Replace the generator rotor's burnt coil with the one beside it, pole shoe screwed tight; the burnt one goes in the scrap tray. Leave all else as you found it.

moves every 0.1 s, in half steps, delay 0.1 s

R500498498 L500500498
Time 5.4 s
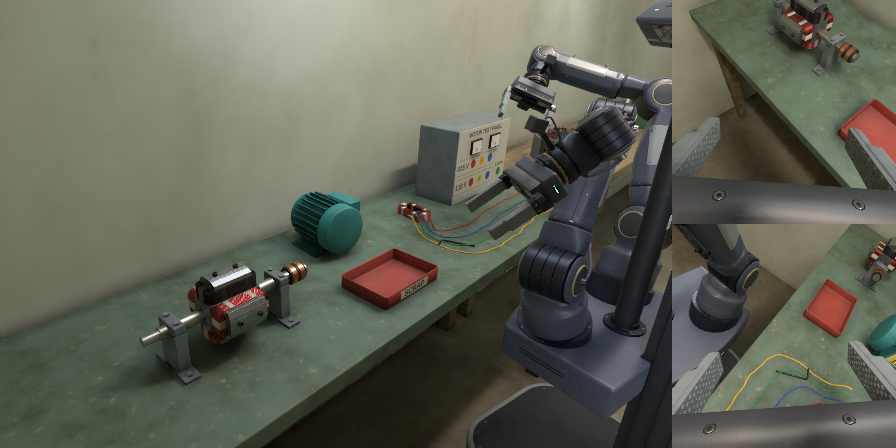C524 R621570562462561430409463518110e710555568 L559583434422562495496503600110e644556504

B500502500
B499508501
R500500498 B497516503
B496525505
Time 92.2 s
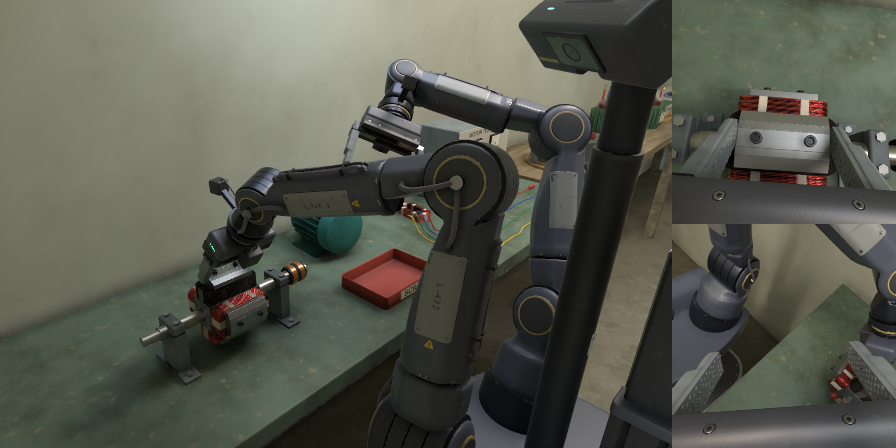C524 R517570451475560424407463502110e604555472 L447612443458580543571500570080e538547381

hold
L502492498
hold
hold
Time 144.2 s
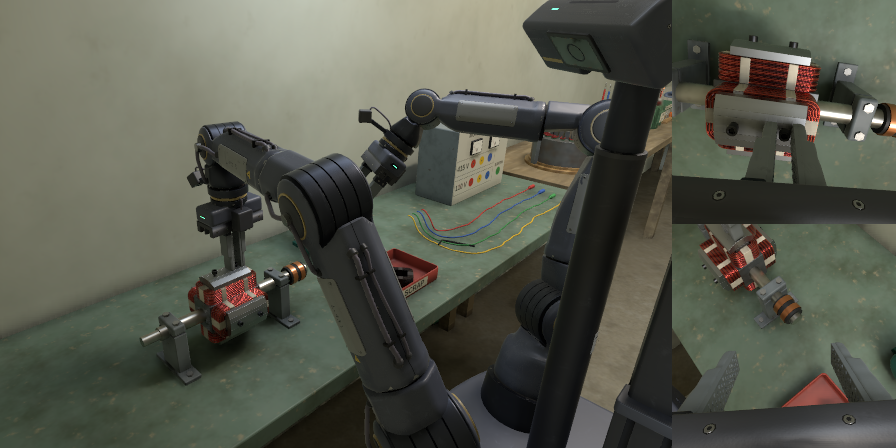C524 R506592474439579488482500598080e615548453 L452612446500600500567500574017e496553381

hold
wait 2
L502498498500452500500
L502498498500404500500
L502498498500382500500
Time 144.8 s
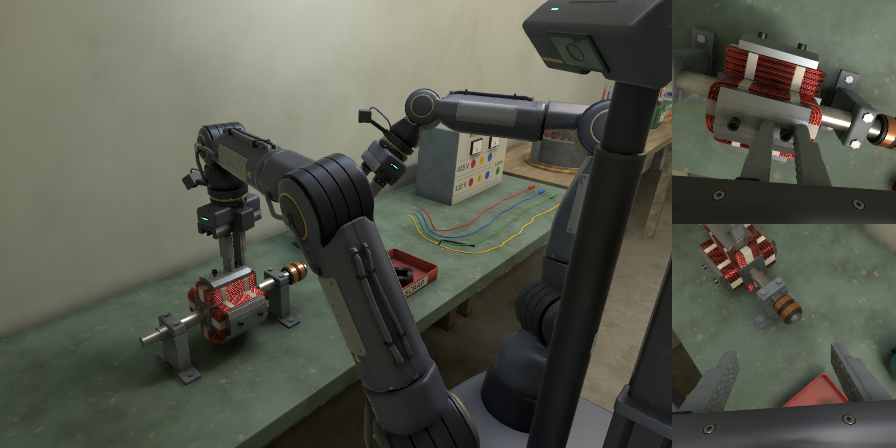C524 R505592474439579488482500598080e615548453 L452612446500600500549500587017e496553381

L500498498500380500500
L500498500500378500500e522496516
L500498498500380500500
L502498498500380502500
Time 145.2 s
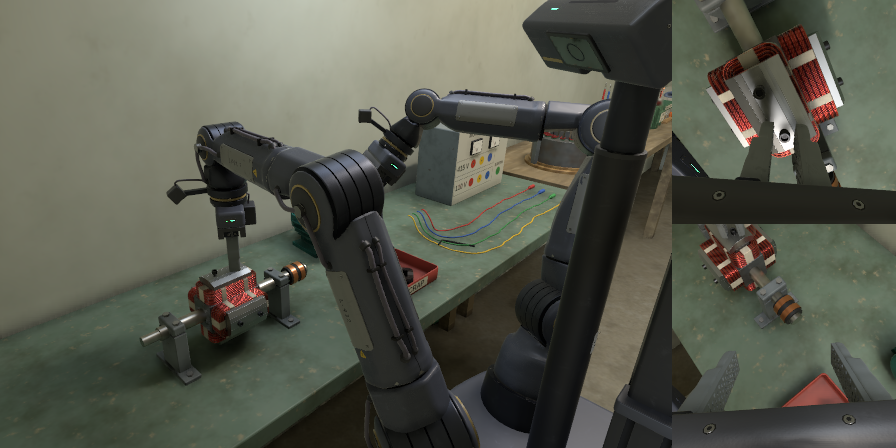C524 R505592474439579488482500598080e615548453 L452612446500600500466500594017e499552383

L502500498500378500500
L502500500500380500500
L500498500500380500500e521502520
L500498498500378500500
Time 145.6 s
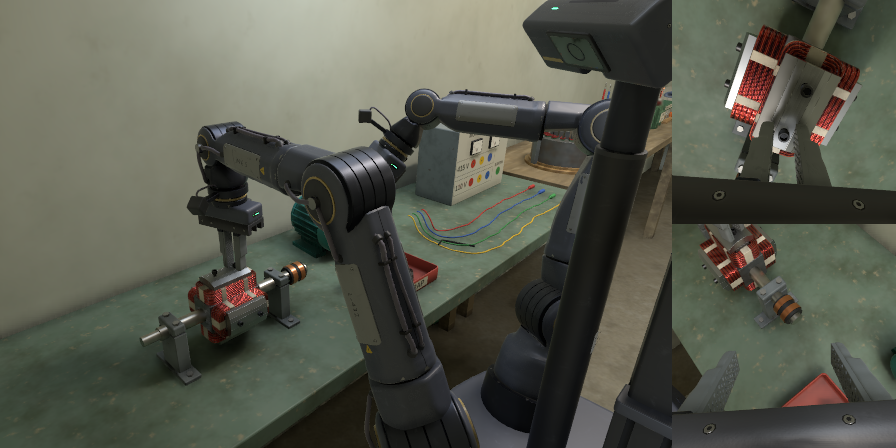C524 R506592474439579488482500598080e615548453 L452612446500600500407500536017e503552386

L502498498500378500500
L500498498500378500500
L500498498500380500500e524502524
L500498498500378500500
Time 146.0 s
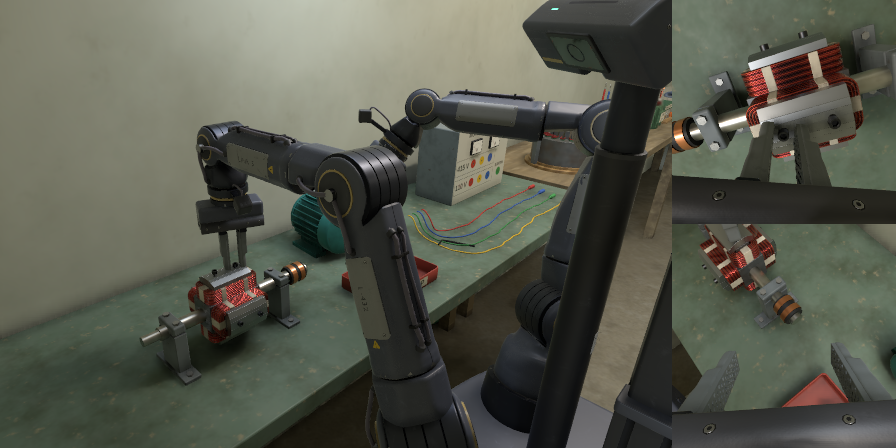C524 R506592474439579488482500598080e615548453 L452612446500600500413500451017e507552390

L502500498500382500500
L502500498500378500500
L502498498500380500500e525508529
L500498498500380500500
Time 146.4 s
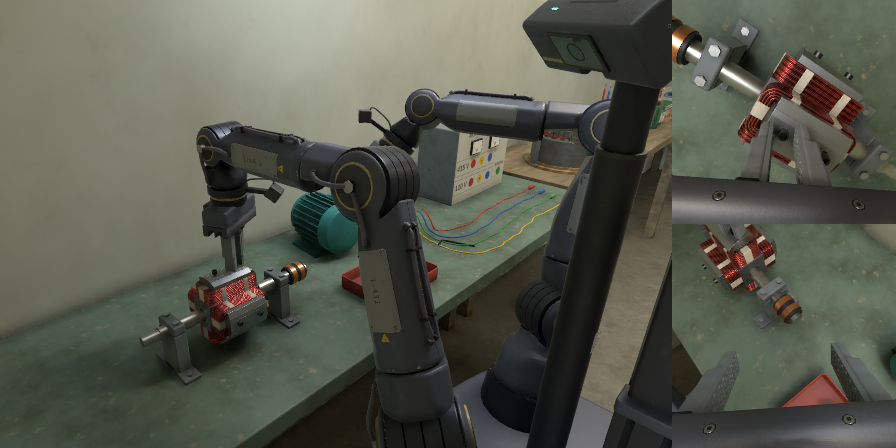C524 R506592474439579488482500598080e615548453 L452612446500600500480500402017e512553395

L500498498500380502500
L500498498500380500500
L502498498502380500500e522516534
L500500498502378500500
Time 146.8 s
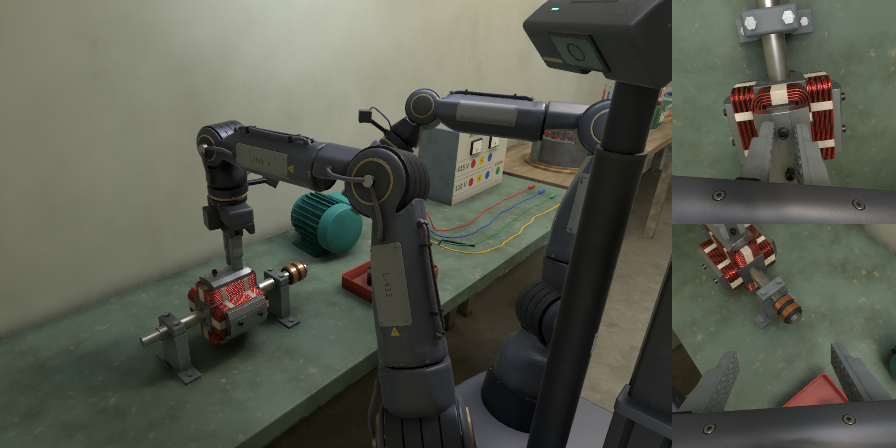C524 R506592474439579488482500598080e615548453 L452612446500600500562500421017e516555401

L502500498500380500500
L500498498500378500500
L500498500500380500500
L500498498500382500500e516524539
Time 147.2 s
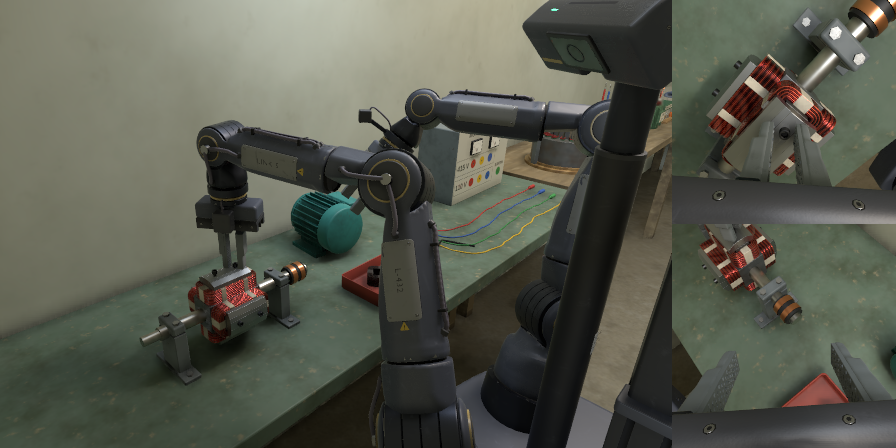C524 R506592474439579488482500598080e615548453 L452612446500600500600500496017e521558408

L500500498500380500500
L502500498500380500500
L500500498500386500483
L500498498500426500500
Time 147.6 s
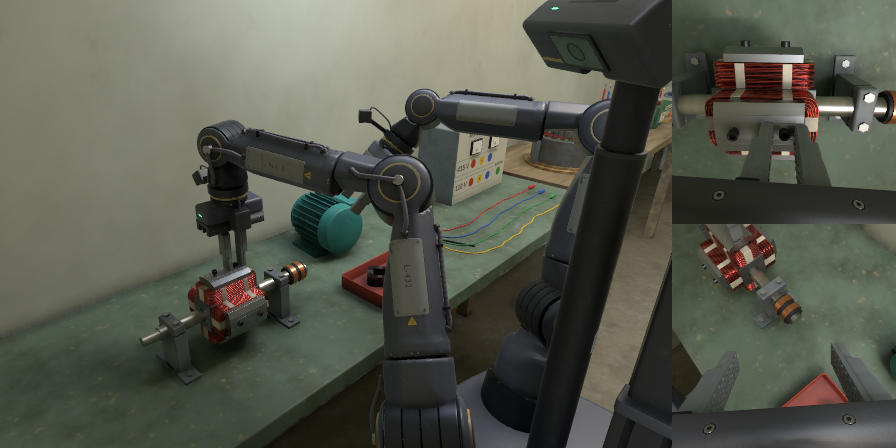C524 R506592474439579488482500598080e615548453 L452612446500600500568500573017e524563415

L500498498500472500500
hold
hold
hold
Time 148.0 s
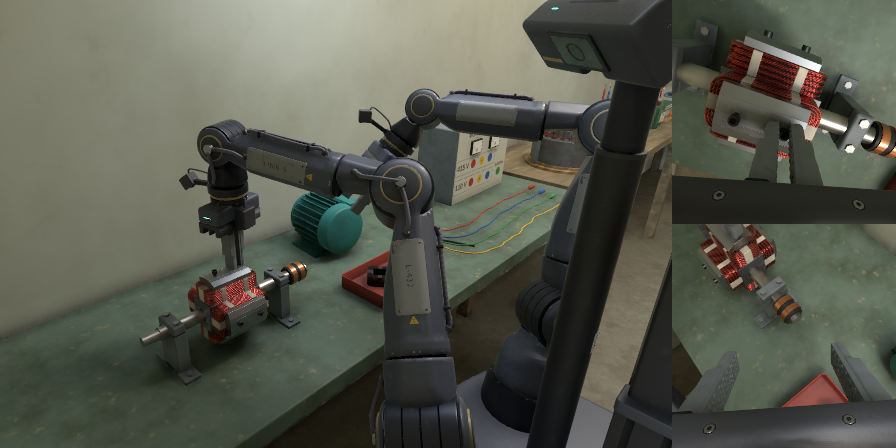C524 R506592474439579488482500598080e615548453 L452612446500600500550500586009e524565418

L501500496500508500500
L501500496500548500500e497494491
L501500496500592500500
L501500496500616500500
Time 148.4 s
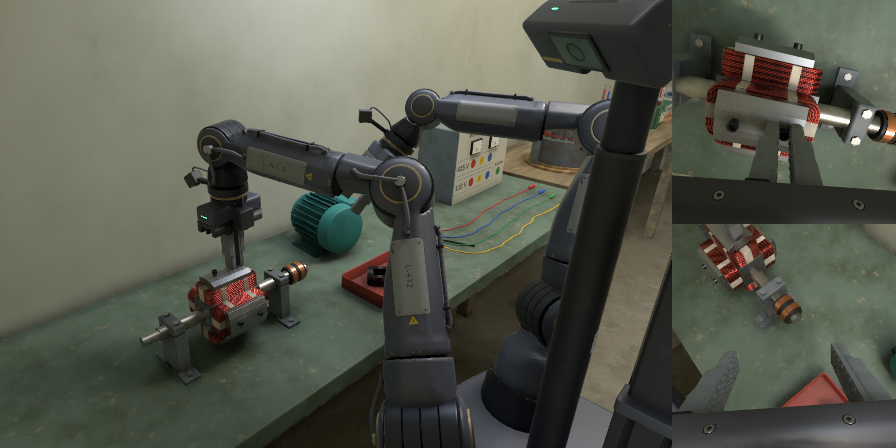C524 R506592474439579488482500598080e615548453 L452612446500600500568500573009e524565417

L501500496500622500500
L501500496500624500500
L501500496500624500500e483480469
L501500496500624500500
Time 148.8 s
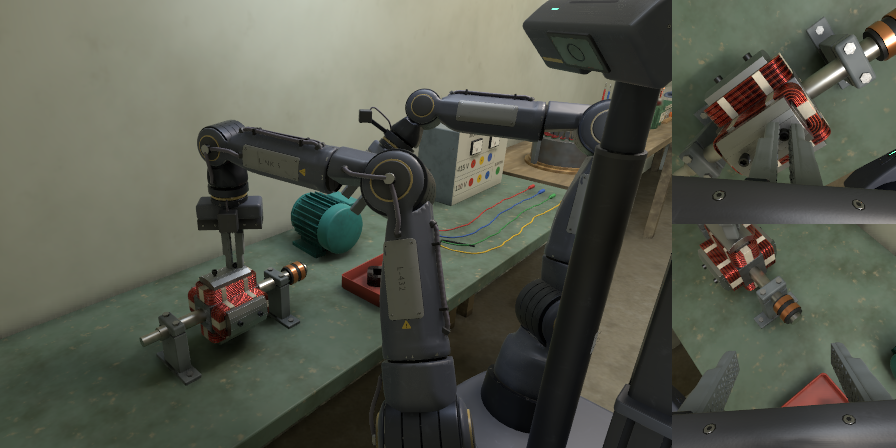C524 R506592474439579488482500598080e615548453 L452612446500600500600500497009e521559410

L501500496500622500500
L501500496500618500500
L501500496500622500500
L499500496498622500500e478490474
